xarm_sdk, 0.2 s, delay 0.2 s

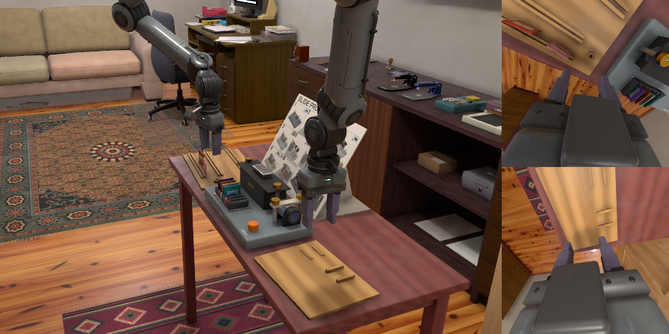R 129 -421 172, 0 0 -100, 99 -17 0, 50. L 189 198 130, 1 -1 -100, 10 -100 1, 56. Base. Camera -540 -1175 718, 50 77 -39, 84 -54 1
right.set_servo_cartesian([129.3, -420.6, 172.1, 179.9, 0.2, 80.1])
right.set_gripper_position(457)
left.set_servo_cartesian([188.6, 198.1, 129.9, 179.7, -0.4, 5.6])
left.set_gripper_position(509)
base.move(0.0, 0.0, 0.0)

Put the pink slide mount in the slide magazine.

right.set_servo_cartesian([129.1, -420.8, 172.2, 179.8, 0.3, 80.0])
left.set_servo_cartesian([198.6, 248.6, 106.3, 179.7, -0.5, -11.3])
base.move(0.0, -0.1, 0.0)
